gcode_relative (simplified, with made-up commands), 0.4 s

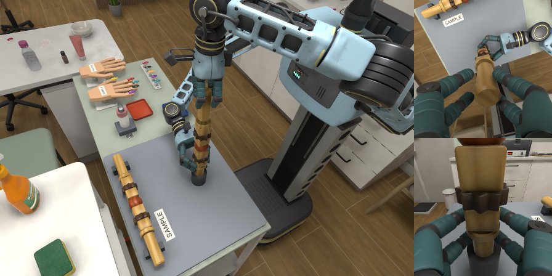R 485 -12 109, 0 99 -17, 100 0 0, 28, tips 18 -23 131, 19 22 130, -19 21 130, -19 -19 131. L 488 -12 407, 0 0 -100, -34 -94 0, 24, tips 19 20 131, 19 -20 131, -19 -20 131, -19 20 131. Base. Camera 732 381 825, -35 -52 -78, -87 48 7

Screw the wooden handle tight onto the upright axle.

T1 G91 G1 X0.0 Y0.0 Z0.0 A0.0 B0.0 C0.0 S13.7
T2 G91 G1 X0.1 Y0.1 Z0.2 A0.1 B0.1 C29.8 S8.9
T2 M100 (thumb) 0.0 -5.6 0.1
T2 M100 (index) 0.0 5.5 0.0
T2 M100 (middle) 0.0 4.8 0.0
T2 M100 (ring) 0.0 2.7 0.5
